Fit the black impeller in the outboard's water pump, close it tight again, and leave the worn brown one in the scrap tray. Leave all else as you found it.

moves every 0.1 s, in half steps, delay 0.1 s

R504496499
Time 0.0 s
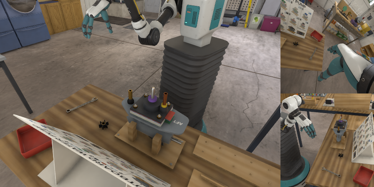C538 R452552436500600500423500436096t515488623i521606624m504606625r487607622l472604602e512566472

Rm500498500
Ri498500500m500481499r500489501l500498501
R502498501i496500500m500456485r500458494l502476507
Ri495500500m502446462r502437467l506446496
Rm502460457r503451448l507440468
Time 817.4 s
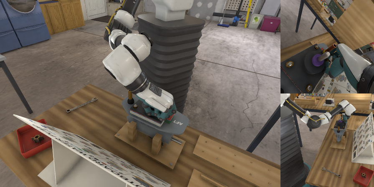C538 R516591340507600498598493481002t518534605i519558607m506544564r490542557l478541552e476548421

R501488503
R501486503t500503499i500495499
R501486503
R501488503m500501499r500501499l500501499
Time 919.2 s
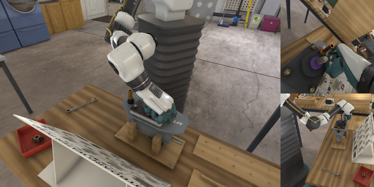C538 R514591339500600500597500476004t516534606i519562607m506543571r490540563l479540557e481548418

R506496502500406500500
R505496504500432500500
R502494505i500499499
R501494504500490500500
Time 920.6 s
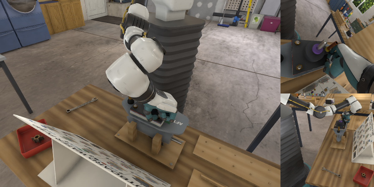C538 R515591338500600501595499532004t517533606i518560607m506543574r490540565l479539559e495539406

R501498503499506502500t502509496i501495497m500500499r500500499l500500499
R497498501497536501500t502517491i502488492m500500497r500500497l501500497
R497498503497568501500t503523486i504483487m500500497
R496498505500592500500t503521487i504483488m500500497r500500497l501501497
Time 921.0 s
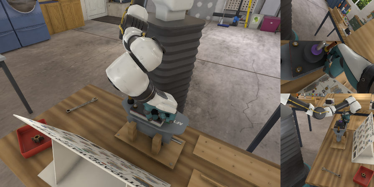C538 R515591338499600500599501513002t517535606i518559607m507543572r490540563l479539557e489544411

R498498506500602500500t504522487i504481488m500500497r500500497
R501496504501592498500t503513493i502488494m500500499r500500499l500500499
R501496504498560499500t502502499i500498499m500500501r500500501l500499501
R499498502498512499500t503497500i500502500m500500502r500500502
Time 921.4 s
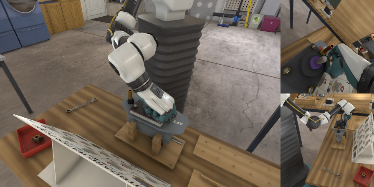C538 R515591338500600501592500461001t513535606i518559607m507543570r490540561l479539555e478550421

R502500501500456500500t503496500i500502499
R502500501500418500500
R504498499500402500500i500501500
R506496502500402500500t501500501i500501502m500500503r500500503l500500502
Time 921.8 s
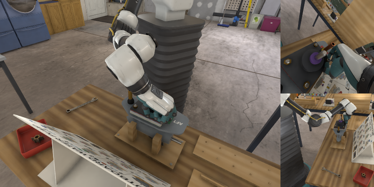C538 R515592338500600500600500497005t516532605i518561606m507543571r490540563l479539557e484546414

R505496504500424500500t501504501i500497502l500500503
R504496506500456500500
Rt501499500i500496501
Rt501503498i501496498
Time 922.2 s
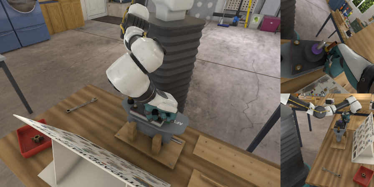C538 R516591338500600500595500532003t517533607i518559608m507543574r490540566l479539559e495539406

R498500506499524502500t502513493i502489494m500500497r500501498l500501498
R497500503499556502500t503521487i504483488r500500497l501500497
R497498503499584502500t503522486i504482487m500500497r500500497l501501497
R497498503500598500500t504523486i504481487m500500497r500500497l501501497
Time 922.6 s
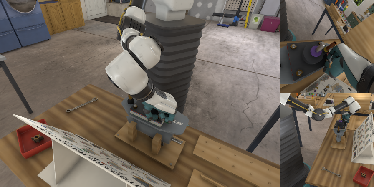C538 R515591338499600500600501504001t515534606i518558607m507543571r490540563l479539557e486545413

R498498506498602499500t504518489i503484490l500500498
R499498504499576497500t503507497i501493497m500500501r500500501l500499500
R501498504499534497500t502498500i499501500l500500502
R501498503500478500500t503496501i499503500l500500502
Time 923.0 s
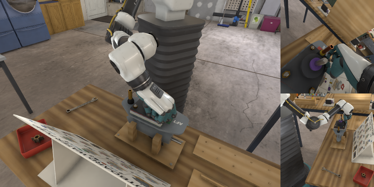C538 R515591338500600501591500458001t513535606i519559607m507543570r490540562l479539555e477551423

R500500500499432502500t502496502i499503500
R503498499500406500500t500497500
R506498502500402500500t500499499
R505498504500412500500
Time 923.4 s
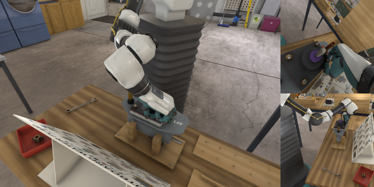C538 R515591338500600500600500506006t515531606i518562607m507543571r490540563l479539557e487545412

R504496506500444500500
hold
hold
hold
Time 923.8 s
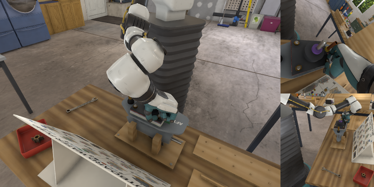C538 R515591338500600501595500530006t515531605i518562607m507543571r490540563l479539557e494540406

Ri499501500
hold
R503492503t500492501i498510500m500500501r500500501
R503476503t499487502i497518500m500500502r500500502l500500501
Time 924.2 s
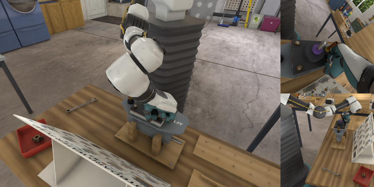C538 R515591338500600501595500530010t515529606i518565607m507543571r490540563l479539557e494540406

R501460504498506499500t500488502i498515500l500500502
R501450504497522501500t500493500i499506500m500500502r500500502
R501446509497540501500i500499500
R502438520496554501500t501499499
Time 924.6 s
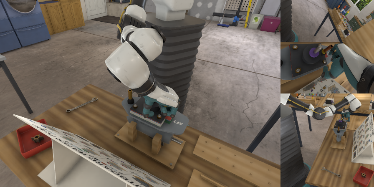C538 R515585338499600500598501522028t515518607i516578607m507543574r490540566l478539559e491541408

R504430531496560499500
R505420548498560495500
R509414560500558494500
R511412573501552496500
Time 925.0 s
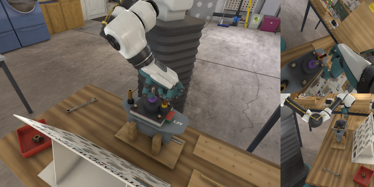C538 R516570346500600497598500480028t516517606i516577607m507543574r490540566l478539559e466542421

R517418580503546497500
R518432572504534499500
R518450557504524499500
R512472532504512499500
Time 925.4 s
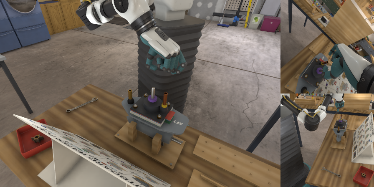C538 R518558358500600499591500458028t516517606i516577607m507543574r490540566l478539559e450531428

hold
R504496501
hold
hold
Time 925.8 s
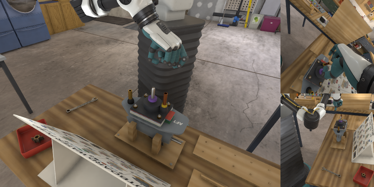C538 R519556360500600500589500455028t516517606i516577607m507543574r490540566l478539559e445524429

hold
hold
R503498499
hold
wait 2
